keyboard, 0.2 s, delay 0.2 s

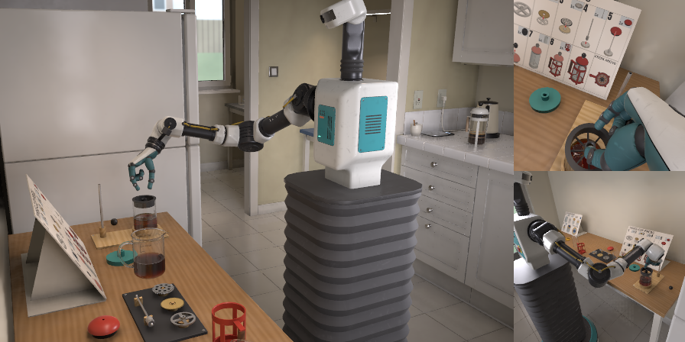R -390 506 1699, 17 92 -35, -90 -1 -44, 14, tips 15 26 125, 15 67 126, 6 44 74, -10 40 66, -22 39 59. Base. Camera 686, 0 26 97, 100 -1 0

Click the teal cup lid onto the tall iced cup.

> a5 f4 s34 k2 e6 z11
